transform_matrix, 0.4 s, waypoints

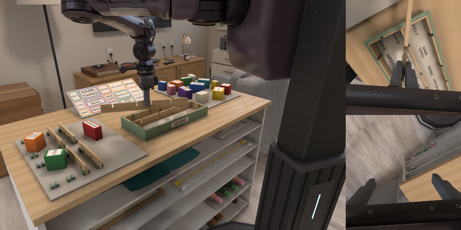R 393 -379 168, 0 0 -100, 0 100 0, 110. L 388 315 119, 0 0 -100, 100 -9 0, 5. Base. Camera -489 490 467, 87 -28 -41, -31 -95 0
right matrix: -1.000 0.003 -0.005 0.393 0.003 1.000 -0.002 -0.379 0.005 -0.002 -1.000 0.168; gripper: 0.110
left matrix: 0.085 0.996 0.004 0.388 0.996 -0.085 0.002 0.315 0.002 0.004 -1.000 0.119; gripper: 0.005
base: 0.000 0.000 0.000

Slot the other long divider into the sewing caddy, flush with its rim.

right matrix: -1.000 0.003 -0.004 0.393 0.003 1.000 -0.001 -0.379 0.004 -0.001 -1.000 0.167
left matrix: -0.325 0.946 0.004 0.406 0.946 0.325 -0.004 0.216 -0.005 0.003 -1.000 0.112; gripper: 0.000
